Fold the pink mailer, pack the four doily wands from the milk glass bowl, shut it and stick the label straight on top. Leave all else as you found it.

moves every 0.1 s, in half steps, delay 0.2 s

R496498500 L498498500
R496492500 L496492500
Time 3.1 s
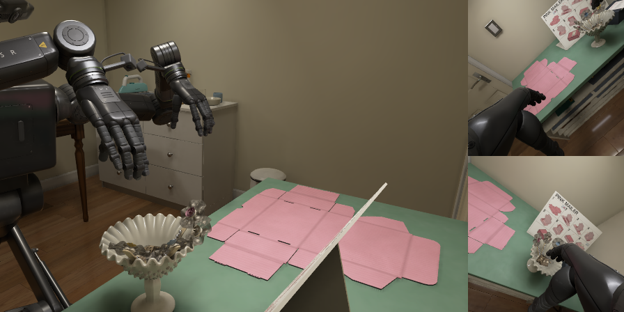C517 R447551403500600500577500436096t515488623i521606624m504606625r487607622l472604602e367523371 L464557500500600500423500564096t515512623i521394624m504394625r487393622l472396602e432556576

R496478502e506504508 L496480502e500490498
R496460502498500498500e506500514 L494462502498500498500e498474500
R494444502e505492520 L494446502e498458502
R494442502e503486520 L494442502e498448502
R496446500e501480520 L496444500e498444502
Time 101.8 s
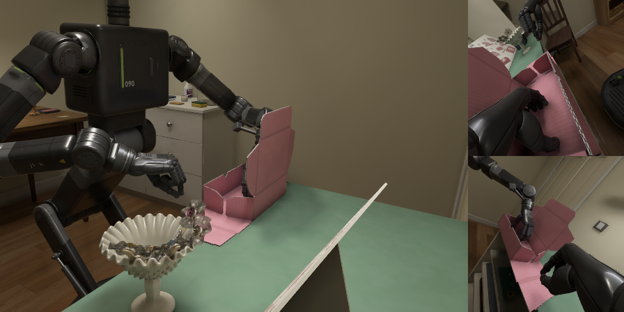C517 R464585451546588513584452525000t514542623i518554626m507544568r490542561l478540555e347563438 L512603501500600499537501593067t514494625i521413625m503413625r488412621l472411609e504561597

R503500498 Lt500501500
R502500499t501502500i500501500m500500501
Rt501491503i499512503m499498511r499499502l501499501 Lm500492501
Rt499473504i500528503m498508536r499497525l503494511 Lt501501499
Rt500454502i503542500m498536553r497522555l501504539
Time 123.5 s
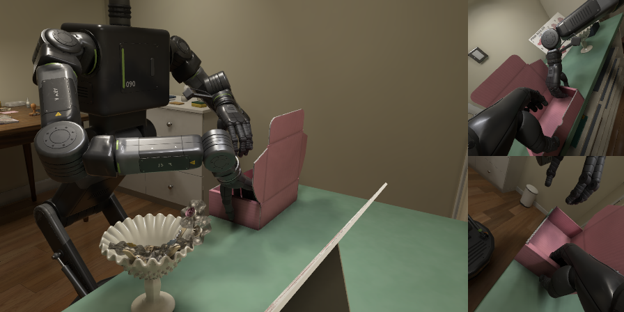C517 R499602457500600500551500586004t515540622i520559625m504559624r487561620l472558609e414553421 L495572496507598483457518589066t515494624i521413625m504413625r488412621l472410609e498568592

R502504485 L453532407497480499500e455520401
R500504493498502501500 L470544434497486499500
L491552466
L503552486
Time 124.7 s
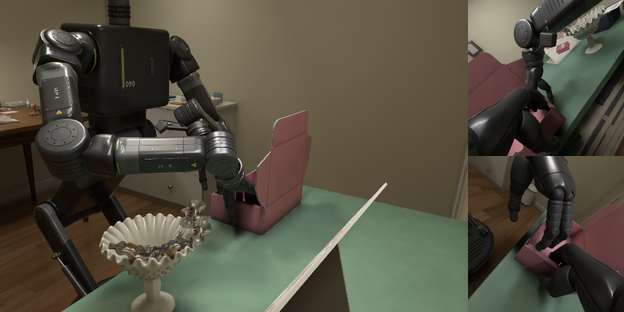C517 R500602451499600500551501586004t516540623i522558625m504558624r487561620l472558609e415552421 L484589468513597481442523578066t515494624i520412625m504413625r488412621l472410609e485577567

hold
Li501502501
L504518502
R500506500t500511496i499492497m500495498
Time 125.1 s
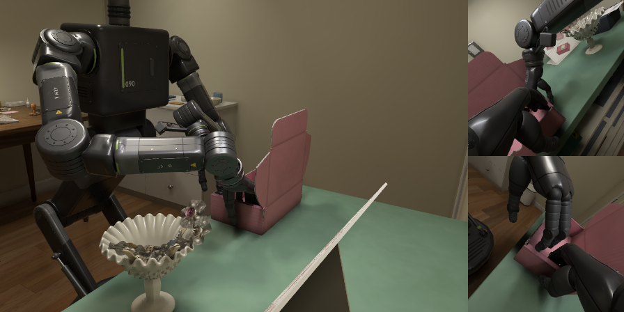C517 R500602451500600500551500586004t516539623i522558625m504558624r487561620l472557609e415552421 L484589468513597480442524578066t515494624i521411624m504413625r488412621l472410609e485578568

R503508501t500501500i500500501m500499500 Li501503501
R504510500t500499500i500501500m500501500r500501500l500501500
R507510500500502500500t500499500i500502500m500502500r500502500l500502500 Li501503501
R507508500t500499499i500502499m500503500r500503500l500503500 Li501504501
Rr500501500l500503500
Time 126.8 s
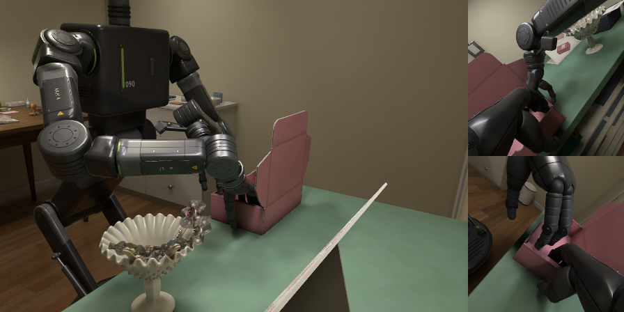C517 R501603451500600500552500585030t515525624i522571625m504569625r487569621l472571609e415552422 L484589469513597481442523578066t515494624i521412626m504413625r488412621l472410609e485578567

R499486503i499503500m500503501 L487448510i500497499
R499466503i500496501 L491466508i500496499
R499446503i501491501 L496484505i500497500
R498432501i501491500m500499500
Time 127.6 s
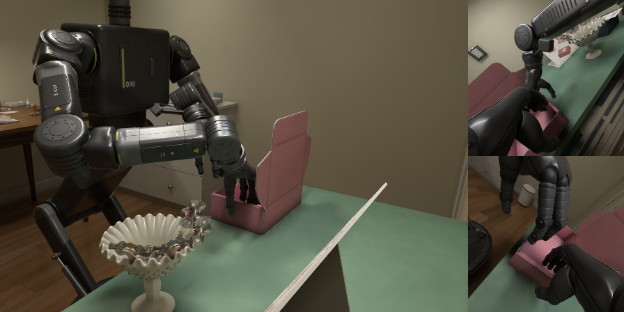C517 R501593451500600500552500585041t515519625i521576626m504575626r487574622l472577609e416548419 L482578470512598483441521578066t515494624i521412625m504413625r488412621l472410609e487575562

R482472474
R487484482
hold
hold
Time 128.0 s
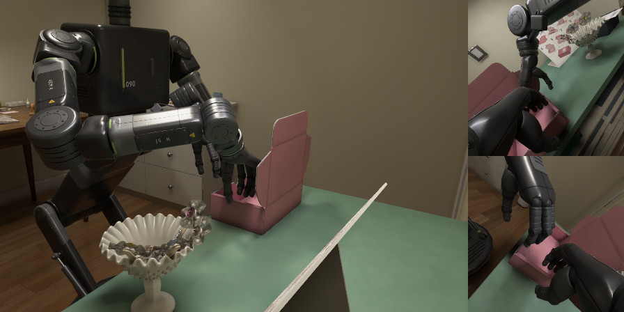C517 R499583447500600500552500585040t515519625i521575625m504575626r487574622l472577609e414544416 L482578470512598483442521578066t515494624i521412625m504413625r488412621l472410609e487575562

hold
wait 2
R499498505 L500496504
hold
hold
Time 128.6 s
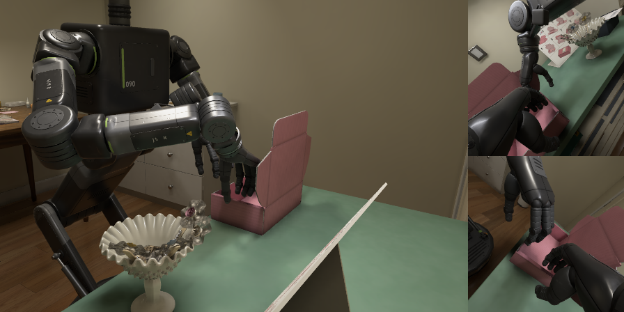C517 R498583445500600500552500585040t515519625i521575625m504575626r487574622l472577609e413544415 L482578470512598483441521578066t515494624i521412625m504413625r488412621l472410609e487575562

hold
L534492526503522501500t500497500i500503500m500503500r500503500l500503500
L571484548507542503500t500491500i500509500m500508500r500509500l500509500
L598476565509556504500t500487500i500512500m500512500r500512500l500512500
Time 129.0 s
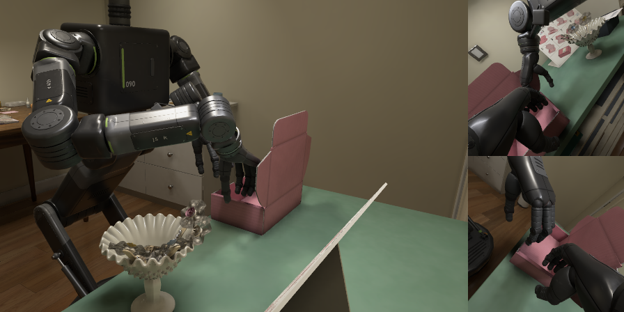C517 R498583446500600500552500585040t515519625i521575625m504575626r487574622l472577609e413544415 L482578471512598483442520579066t515494624i521412625m504413625r488412621l472410609e487575562

L599476567510560505500t501496500i500502500m500501500r500506500l500505500
L596480566509560504500t501487498i499506499m500503499r500505500l500504500
L594484563509560504500t500499500i500504500m500503500
L590492560510560501500t500498500m500504500
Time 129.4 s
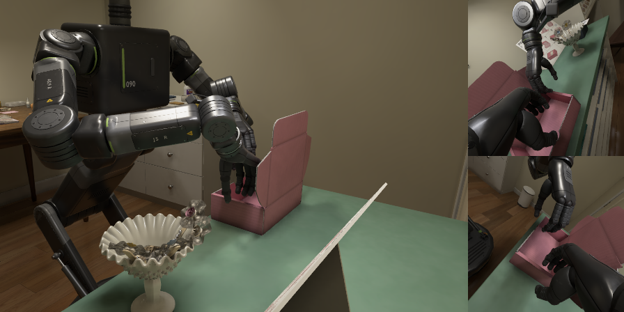C517 R499583446500600500552500585040t515519625i521575625m504575626r487574622l472577609e413544416 L499575482505599487473514595048t515484624i521421625m504421625r488423621l473420609e500567578

L591498557510560501500t500501501i500500501m500499501
L588506557509560499500t501487498i500506499m500502500
L584510554509560499500t500500501i499500500m500502500
L579516553508558498500t500503500
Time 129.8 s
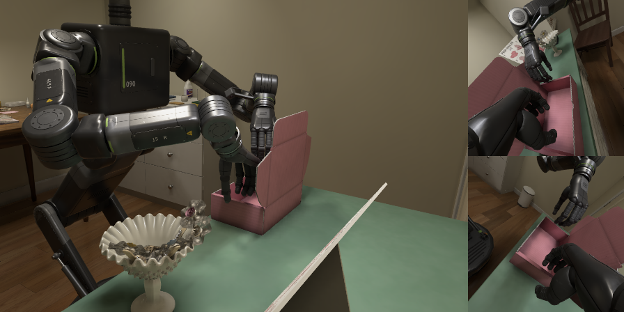C517 R498583446500600500552500585040t515519625i521575625m504575626r487574622l472577609e413544415 L516574493500600493512507599041t515480624i521425626m504423625r488425621l473423609e510555591

L570522547508552498500i500497500
L548532534506536499500
L527538521503522498500
L508528509502510499500
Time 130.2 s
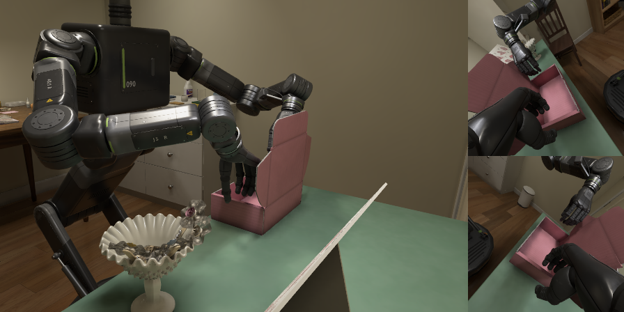C517 R498583446500600500552500585040t515519625i521575625m504575626r487574622l472577609e413544415 L531578503499600498546502589040t515481624i521426625m504426625r488425621l473423609e514548592

L502512503502504499500
hold
hold
hold
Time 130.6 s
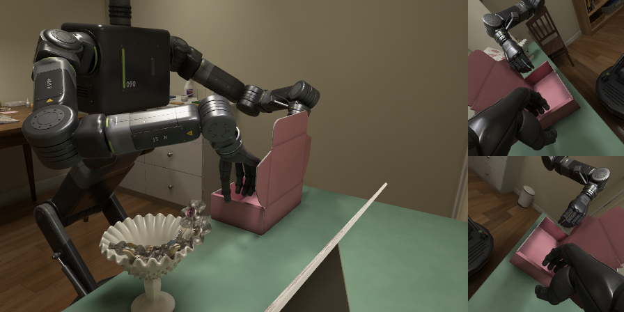C517 R498583446500600500552500585040t515519625i521575625m504575626r487574622l472577609e413544415 L533583505499600500552501585040t515481624i521426625m504426625r488425621l473423609e514549590

hold
hold
L497498499
hold
L497498499
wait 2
R498506501 L501506497500502500500
R498514501500502500500 L504514495500504500500
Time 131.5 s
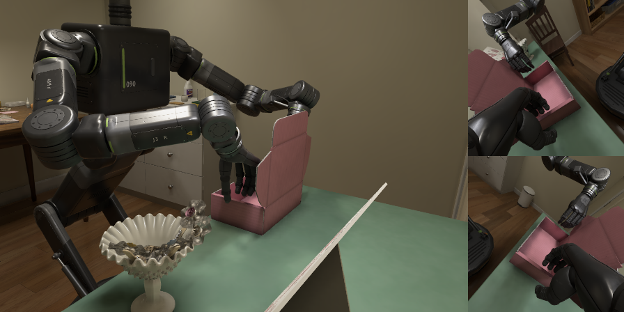C517 R498583446500600500552500585040t515519625i521575625m504575626r487574622l472577609e413544415 L533583504499600500552500586040t515481624i521426625m504426625r488425621l473423609e514549590

R498522501500504500500 L506522494500504500500
R497520499500506500500 L507522496500504500500
R497514499 L503520498
L502520499
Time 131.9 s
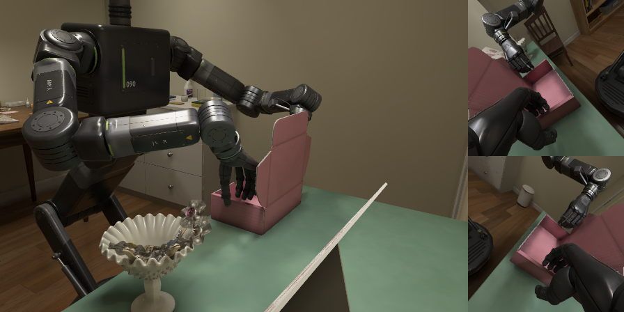C517 R499586446500600500554500584040t515519625i521575625m504575626r487574622l472577609e413545416 L534586503499600500554500584040t515481624i521426625m504426625r488425621l473423609e514549588

R497506499 L501524502
L502530503m500498502
hold
Li500500501
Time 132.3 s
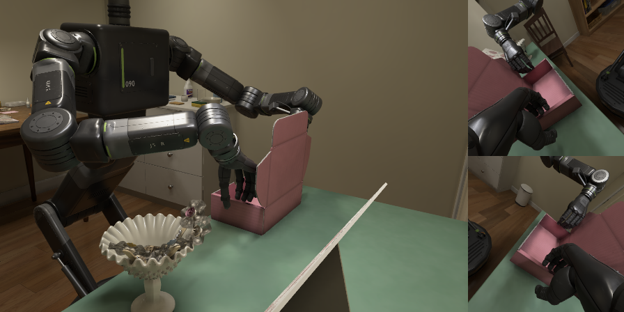C517 R498586446500600500555500584040t515519625i521575625m504575625r487574622l472577609e412546416 L534587502499600498555502584039t515481624i521426625m504428622r488425621l473423609e513550587

R500508500i499500500m501499500 L504522507
R500512500 L504518507m499495505
R500518500 L504512507m499494506
R497524499i500499500m501500501 L504506507
R496526498 L503502505m499492506
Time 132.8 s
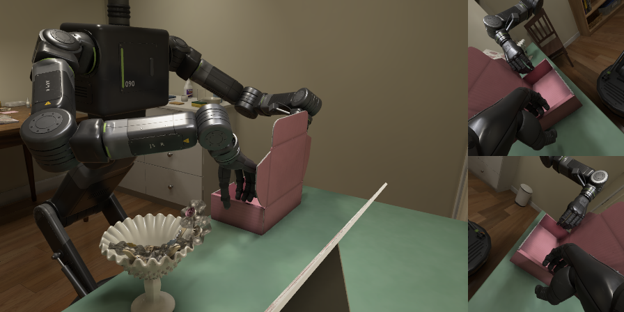C517 R498587446501600500555499584040t515519625i521575625m504574624r487574622l472577609e412546416 L534587502499600497555503584039t515481624i521425626m505429621r488425621l473423609e513550587

R495528496m500502503 L502502503i500501499m499491505
Lm499492504
R494522494i500500501 L501506502
R494506494m499504505 L500496500
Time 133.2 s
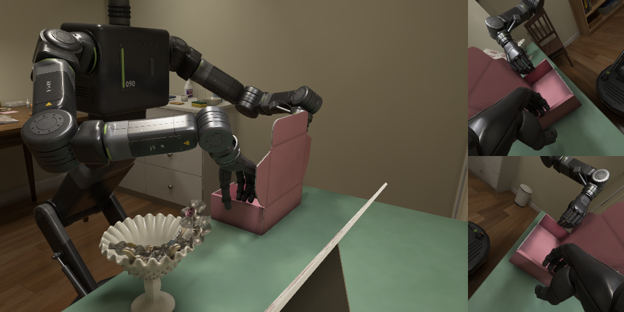C517 R499588447502600501555498584038t515519625i521574625m505572622r487574622l472577609e412546417 L535586503499600498554502584040t515481624i521426626m504426626r488425621l473423609e514550587

R494486494m499505505 L500484500
R495468496i500500499m499506505 L499474498502500499500
R496458498m500505503 L499468498m500502498
R497462502m500500499 L497474502m501505497
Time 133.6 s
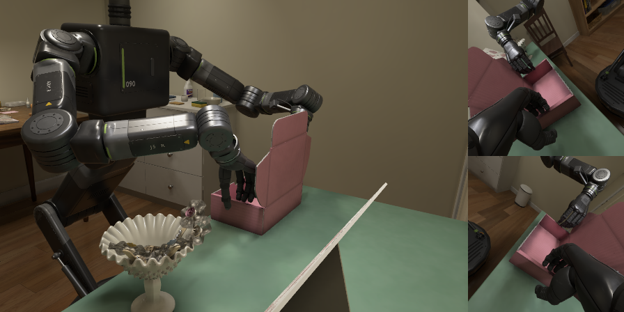C517 R499587446501600501555499584039t515519625i521575626m504573625r487574622l472577609e412546416 L535585503499600500554501584042t515481624i521426625m503421629r488425621l473423609e514549587

Rm500498498 Lm501505497
hold
R500498500m500499499
hold
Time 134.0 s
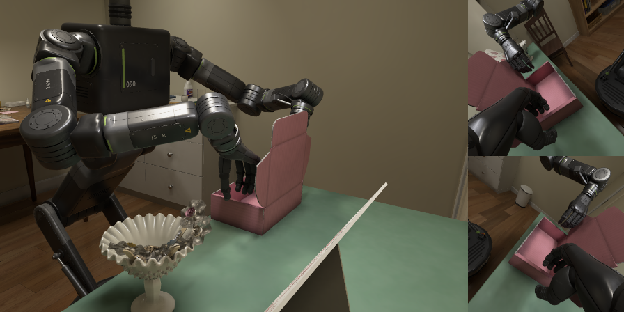C517 R498581446500600500555500584041t515519625i521574625m504576626r487574622l472577609e412544415 L535581503500600500554500584041t515481624i521426625m504424626r488425621l473423609e515548587

hold
hold
R497498499
hold
R497498499
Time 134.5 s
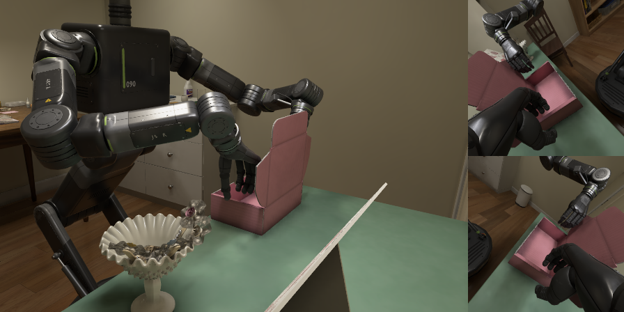C517 R498581446500600500555500584040t515519625i521574625m504575625r487574622l472577609e412544415 L535581503500600500554500584040t515481624i521426625m504425625r488425621l473423609e515548587

hold
hold
R508500544500516500500t500494500i500505501m500505500r500506500l500505500 L485478518497488502500
R518502587500532500500t500489500i500511501m500511500r500512500l500511500 L471460536493476504500
R522502618500540500500t500484500i500516500m500515500r500514500l501512500 L464446549489466504500
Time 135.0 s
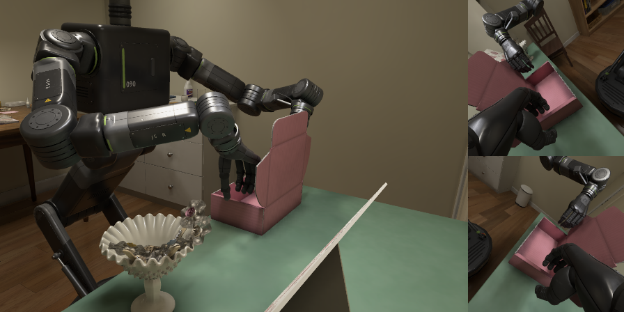C517 R498581446500600500555500583040t515519625i521574625m504575625r487574622l472577609e412544415 L535581503500600500554500584040t515481624i521426625m504425625r488425621l473423609e515548587

R520500614500540500500t500482500i500517500m500517500r500517500l500512498 L469446549489464504500
R516500593500534500500t500482499i500517499m500518499r500517500l500511496e528512520 L481448542488462503500
R513502569500526500500t500486499i500510500m500514500l499511495 L488450535488462503500
R508500540500516500500i500505500r500509499l499509496 L494452532489460502500
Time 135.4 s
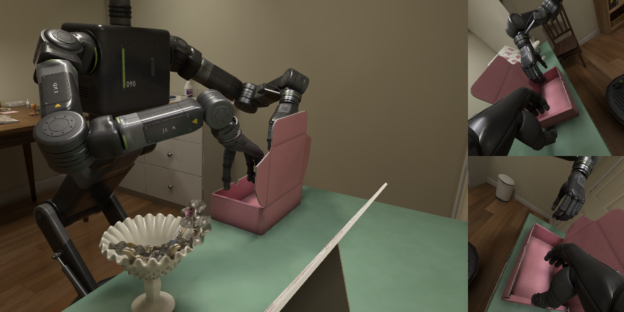C517 R502582466499600500574501567078t515501625i521594626m504593626r487593622l473592608e415547418 L529571511498600493535508593040t515481624i521426625m504425625r488425621l473423609e512548601

R503498521i500504499l500504498 L494452532489460502500
Rl500502499 L494452532489460502500
Rr500501500 L494452532487460501500
L495452531487460501500e477464563
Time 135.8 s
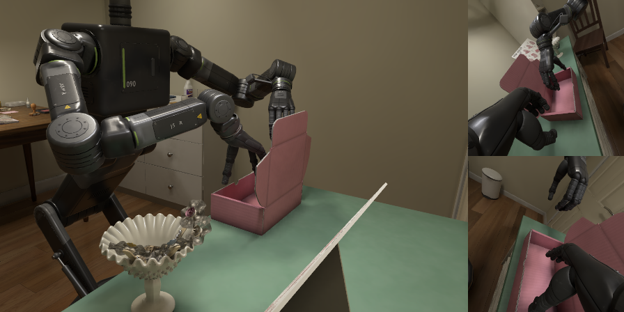C517 R504582474499600500580501560096t515490624i521602625m504604626r487604621l472602603e419548421 L528563517500599485509515598040t515481624i521426625m504425625r488425621l473423609e508545614

L496454528488462500500e478464557
L495462522491472501500
L494476513496482500500
L496488505498492501500
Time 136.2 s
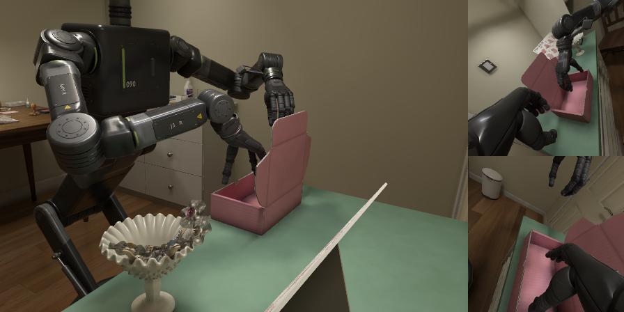C517 R504582474499600500580501560096t515490624i521601626m504604626r487605621l472603603e420549421 L528554523504597477484523596040t515481624i521426625m504425625r488425621l473423609e503539626

R499504498
R505522501
R512546504500498500500
R519570508499496498500
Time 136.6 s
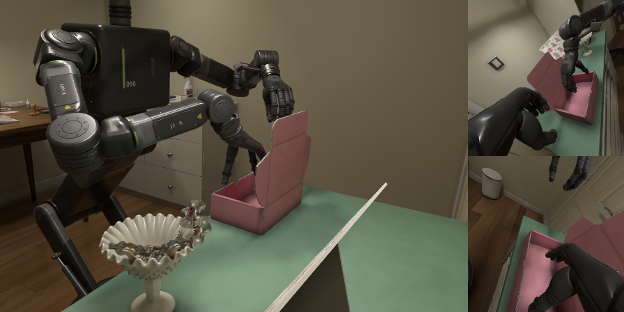C517 R504582474499600500580501560096t515490624i521601626m504604626r487605621l472603603e420549421 L527552524505597476479524595040t515481624i521426625m504425625r488425621l473423609e502537629

R521584508499496498500
R518580506500496500500
R512566504
R505548501
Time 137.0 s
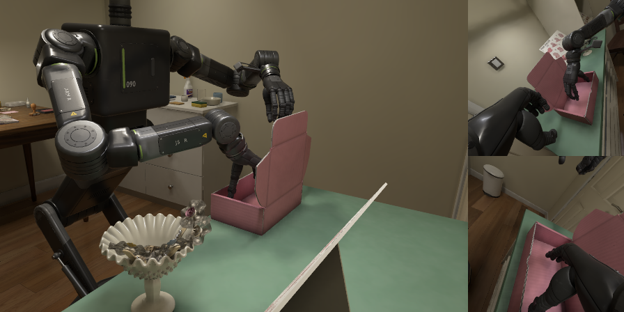C517 R508594475499600500579501561096t515490624i521601626m504604626r487605621l472603603e421553425 L528552524505597476479524595040t515481624i521426625m504425625r488425621l473423609e502537629

R499538503
R496522498m500501500
R493520497
Rm500503501
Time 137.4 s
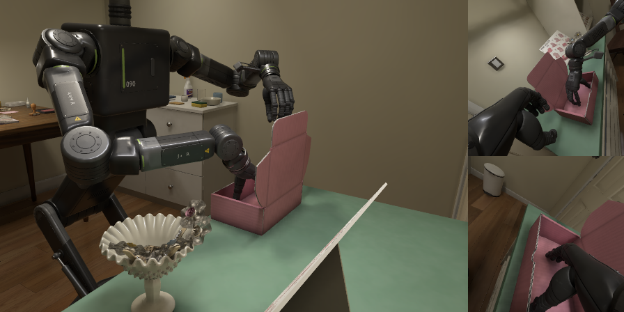C517 R510603476501600500578499562096t515490624i521601626m504602625r487605621l472603603e421557428 L527552524505597476479524595040t515481624i521426625m504425625r488425621l473423609e502537629

Rm500503501
Rt501499500
Rm500504501
hold
Rm500505501 L503500498
hold
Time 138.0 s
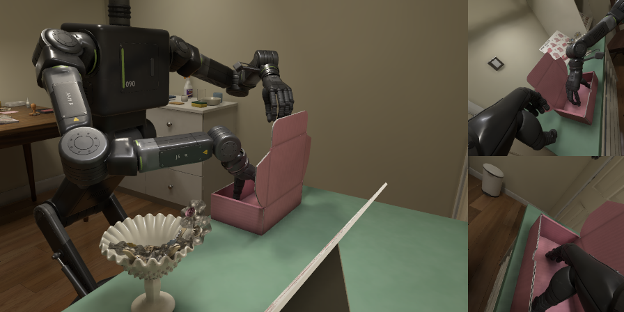C517 R510604476502600501578498562096t515490624i521601626m504602625r487605621l472603603e420557428 L527552524505597476479524595040t515481624i521426625m504425625r488425621l473423609e502537629

Rm500506501
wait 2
Rm499507501 Lt504498501i500496501
Lt527485499i501479500m500487503r499495501
Lt548463486i503459493m500462501r498480501l497491499
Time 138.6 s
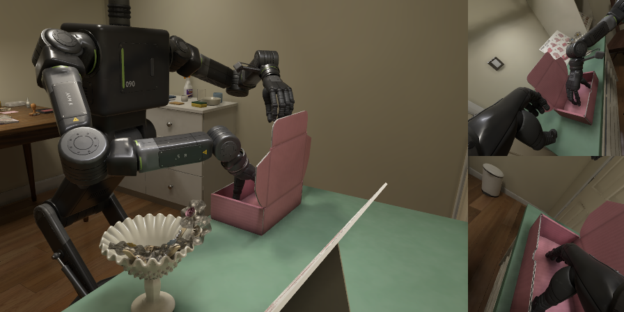C517 R510603476502600501578498562096t515490624i521601626m504603625r487605621l472603603e420557428 L527552524505597476479524595040t515481624i521426625m504425625r488425621l473423609e502537629

Rt500498499m499508500 Lt548444469i505443477m500440490r497458496l492477493
Lt522436456i504456476m500442478r496446483l490467486
Lt495448462i502476483m500465481r497457481l491468482
Rm499508500 Lt485468476i501491492r498477485l496481487
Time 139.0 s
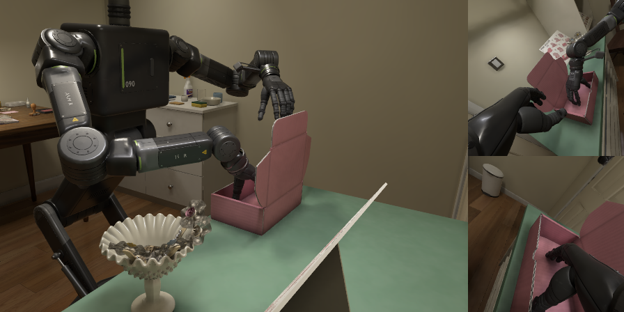C517 R510603476502600501578498562096t515490624i521601626m504603626r487605621l472603603e420557428 L527552524505597476479524595047t563449613i524385619m504388627r486404623l470413608e502537629

Li501494494m500492493r499490491l498492493
Rm499508500 Lt493496499m500493493r499493492l499494494
Rt500500499 L489496478500488500500l499495495
Rt500501500 L467486441500470500500
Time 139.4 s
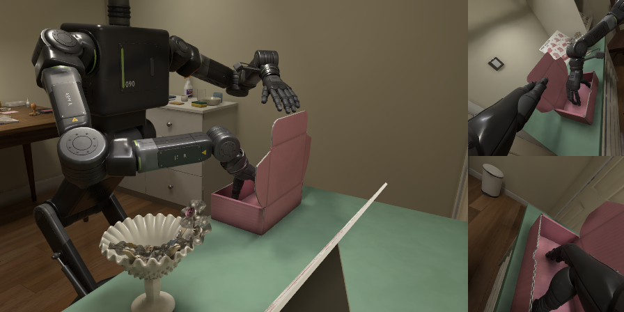C517 R510603476503600501578497562096t515489623i521601626m504604626r487605621l472603603e420557428 L527552524505597476479524595026t559397574i526359600m504352607r483361603l461382591e502537629

Rm499509500 L444474407500452500500t501501500r500499499
R497518499t501503501m499506500 L438466393499444498500
Rt501504501m500503500 L446466395499444498500t499500500
Rt501505501 L461470400499450498500t499499500
